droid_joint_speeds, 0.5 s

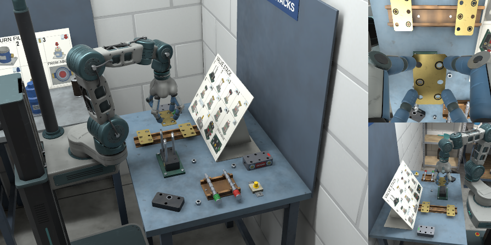R joints 64 -83 -15 123 -1 72 69, 370 -63 190, 0 1 -100, 66 -76 0, 66, tips 0 -42 157, 43 0 157, 0 42 157, -43 0 157. Torso joints 590. Base. Camera 3 -1466 1080, 25 80 -54, 94 -33 -5

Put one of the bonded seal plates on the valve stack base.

[0.24, 0.15, -0.05, 0.13, 0.00, -0.08, -0.39, 0.68, 0.000, 0.000, 0.000, 0.000, 0.000, 0.000, 0.000, 0.000, 0.000, 0.000, 0.000, 0.000, 0.000, 0.000, 0.000, 0.000]
